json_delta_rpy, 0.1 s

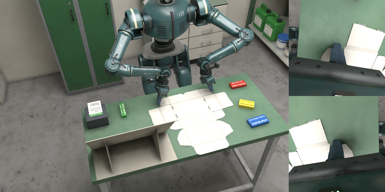R 381 -172 837, 16 -27 -95, -98 1 -17, 0. L 380 175 837, 16 28 -95, 99 1 16, 0. Base. Camera 1575 -505 2122, -70 15 -70, 26 96 -6

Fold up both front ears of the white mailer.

{"right": {"position": {"x": 0.6, "y": 0.4, "z": 5.5}, "rotation": {"roll": 0.5, "pitch": 0.2, "yaw": 0.2}}, "left": {"position": {"x": -0.2, "y": -0.4, "z": 4.6}, "rotation": {"roll": -0.5, "pitch": 0.1, "yaw": -0.2}}}
